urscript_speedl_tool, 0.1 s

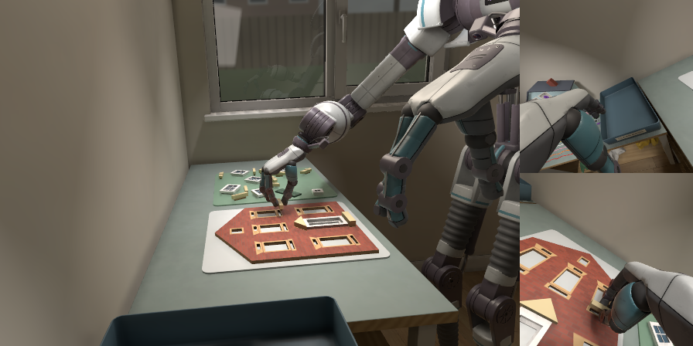R 43 363 1012, -3 100 0, -100 -3 -5, 6, tips 22 44 153, 30 70 155, 6 71 154. L 200 137 375, 0 100 0, 95 0 30, 119, tips 21 13 152, 30 -130 154, 6 -130 154. Base. Camera 418, -1 26 96, 100 5 0

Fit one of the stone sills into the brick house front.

speedl(in_tool([0.003, 0.001, 0.006, 0.00, 0.00, 0.00]), a=5) # right
rq_move(255) # right
set_thumb([0.000, 0.000, 0.000]) # right
set_index([0.000, 0.000, 0.000]) # right
set_middle([0.000, 0.000, 0.000]) # right
speedl(in_tool([0.000, 0.000, 0.000, 0.00, 0.00, 0.00]), a=5) # left
rq_move(0) # left
set_thumb([0.000, 0.000, 0.000]) # left
set_index([0.000, 0.000, 0.000]) # left
set_middle([0.000, 0.000, 0.000]) # left
set_base([0.000, 0.000, 0.00])
